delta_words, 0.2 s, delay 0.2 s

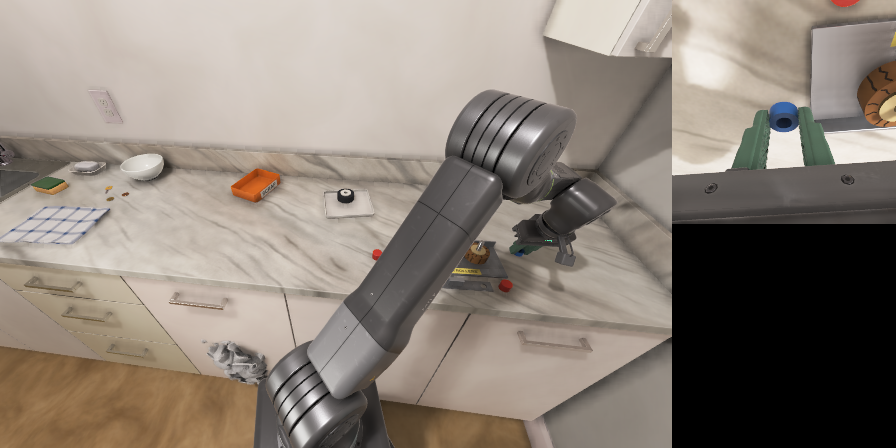R 497 538 512, 3 94 34, -100 0 8, 24. Base. Camera 600, 0 66 75, 100 0 0

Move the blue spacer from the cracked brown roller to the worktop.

R right 25 down 43 near 2 tipaway 0 close 24 B500500500
